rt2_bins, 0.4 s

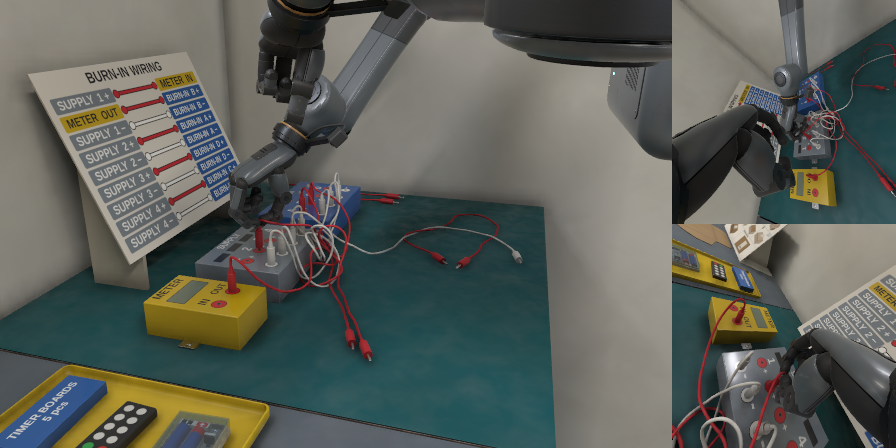R 620 -52 90, 3 5 -100, 74 66 6, 0, tips 18 38 105, 25 54 107, 6 44 74, -13 41 66. L 502 99 293, 17 -1 -99, -48 87 -9, 7, tips 17 -30 108, 25 -63 109, 6 -44 75, -13 -40 66. Base. Camera 252 762 424, 26 -90 -35, -96 -28 0

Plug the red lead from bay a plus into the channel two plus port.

0 128 127 119 128 128 128 255 128 128 129 128 128 129 128 128 124 128 128 124 128 128 128 128 128 128 235 128 128 128 128 128 128 128 128 128 128 128 128 128 128 128
